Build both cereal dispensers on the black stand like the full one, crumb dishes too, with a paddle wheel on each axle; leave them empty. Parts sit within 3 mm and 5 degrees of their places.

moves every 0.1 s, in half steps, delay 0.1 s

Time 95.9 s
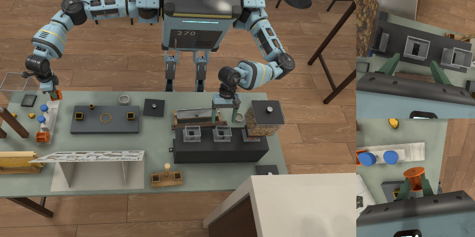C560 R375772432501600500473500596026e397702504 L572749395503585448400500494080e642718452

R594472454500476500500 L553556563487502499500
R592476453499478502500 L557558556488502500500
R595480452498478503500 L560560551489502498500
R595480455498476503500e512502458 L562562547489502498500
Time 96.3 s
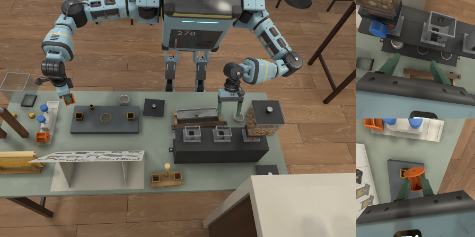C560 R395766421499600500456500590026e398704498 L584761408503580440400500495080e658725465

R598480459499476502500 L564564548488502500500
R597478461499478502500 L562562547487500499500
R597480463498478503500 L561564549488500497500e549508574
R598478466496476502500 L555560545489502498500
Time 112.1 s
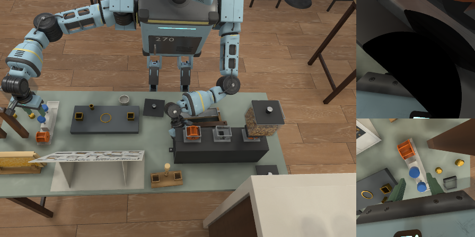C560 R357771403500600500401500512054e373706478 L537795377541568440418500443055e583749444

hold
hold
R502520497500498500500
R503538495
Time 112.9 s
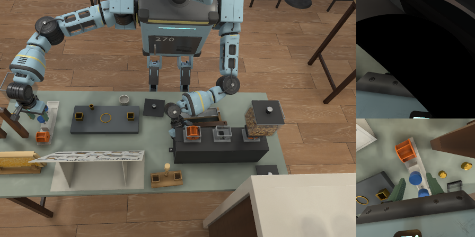C560 R358782402500600500401500511054e374710476 L537796377541568440418500443055e583749445

R500518500
hold
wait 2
R500500500501500503460 L502502501500500500516
R501500498502500501460
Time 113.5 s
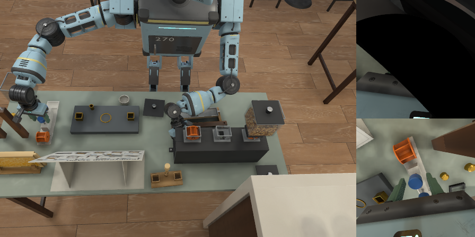C560 R358784402500600500401500512054e374711476 L537796377541568440418500443055e583749445

R501500498500500500460
R500500500500500500465
hold
hold
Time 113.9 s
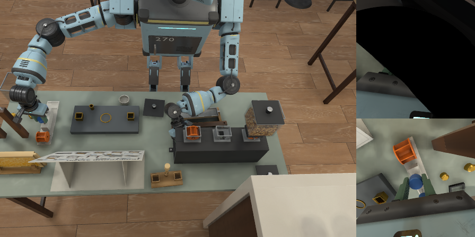C560 R358784402500600500401499511032e375711475 L538796377541568440418500443071e583749445

R500488500 L494496506e500494496
R500468500 L483488520
R500450500 L476478532
R502438501 L472474539
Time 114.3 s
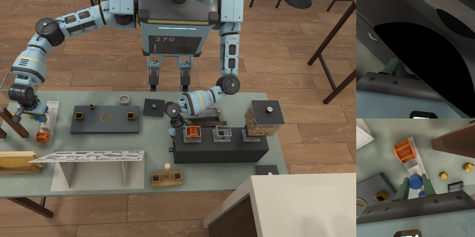C560 R358780402500600500401499512032e374709477 L535794380541568440418500443071e582749444

R515432495496498500500 L477466545502504501500
R535430484488498500500 L491456553505512503500
R563442477482498503500 L522452553509518505500e564490502
R586458475477498503500 L555456548510520506500e594484508
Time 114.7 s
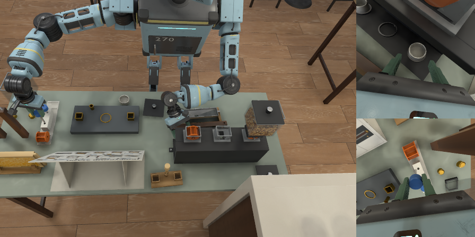C560 R363765400499600494401500511032e372705481 L532785391536571439414500449071e589749445

R599474476476498502500 L580460542513518506500e608482519
R601486480474496500500 L590464534511516505500e609478529
R605496482474496500500 L595466525510514503500e609472536
R604504484476496502500 L595468521510510503500e603466542
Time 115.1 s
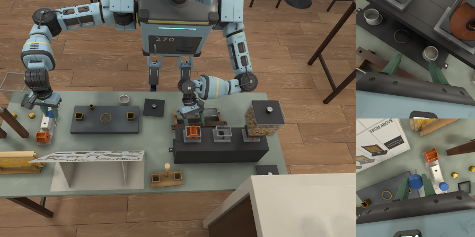C560 R385760394497597475400499508032e371704484 L550776400525576440408500461071e613744450

R605508485476496502500 L598466520510510503500e600460547
R603508485476498502500 L596466519508510502500e596456554
R603510485474498500500 L595466518508510502497e592452561
R604510486474496500500e512514470 L596464516507508504500e586444566
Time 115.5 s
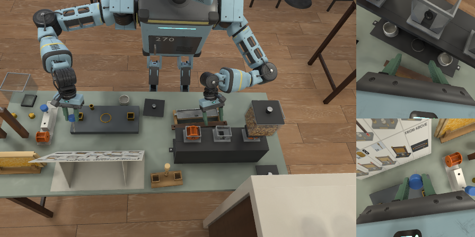C560 R408761391496590457400499506032e372706481 L571769404519580443405500469071e635734462

R605510489474496500500 L598466513508508502495
R605506489474498500500 L599464511508510502500
R603506493474498500500 L597466510508510502493
R604502495471498501500 L599468507506510501500
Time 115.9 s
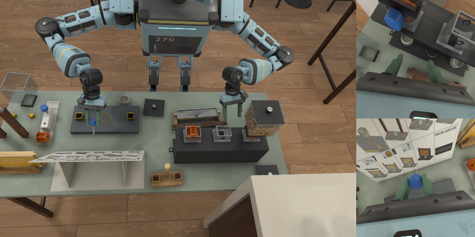C560 R432763388497580440400499504032e377712471 L593761406513584447403500476058e652721479

R605498501471496501500 L599472502506510501493
R606496504471496501500e546544444 L600476498508510502500
R605492508469498500500e553548443 L602482490508510502497
R602490513471498498500e560552448 L600490482508510502500
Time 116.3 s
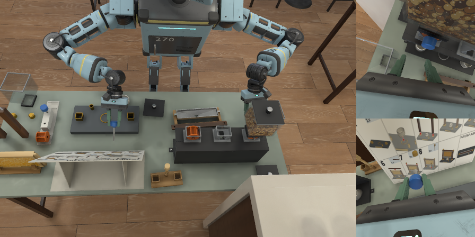C560 R455763388498565424400499502032e387723459 L614755406508586450401500484047e659709494

R601490519472496499500e568556450 L597500475509508501500
R600484524471496501500e576556453 L594510466509508501500
R601484531471496501500e584556455 L588522455509508501500
R599484534472496499500e589550461 L580530446509508501500
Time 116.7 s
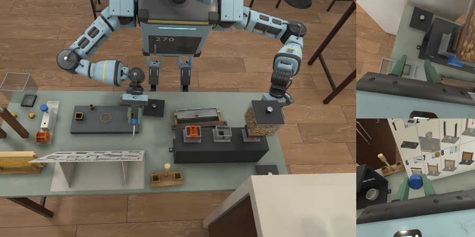C560 R478760393500546411400499499032e403735448 L636756398504590456400500491047e659709494

R596484538475496499500e593546467 L570540439509506501500
R598484539475496499500e599542472 L561544434509504501500
R597488540475498499500e603540476 L550544437508504498500
R597490540475496499500e602548494 L537540443508502498500
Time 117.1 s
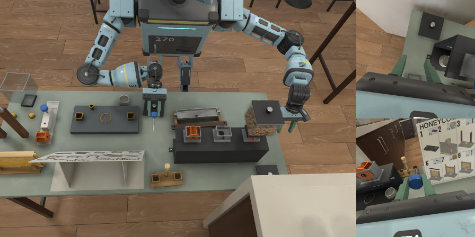C560 R500756401503528404400500497032e425745441 L651764384501592462400499495047e653716480

R599494537477496500500e601564519 L525530452505500499500
R598498532478496501500e594572541 L515524464505500499500
R594502522479498499500e587566549 L510516476
R585506510482498499500e574550548
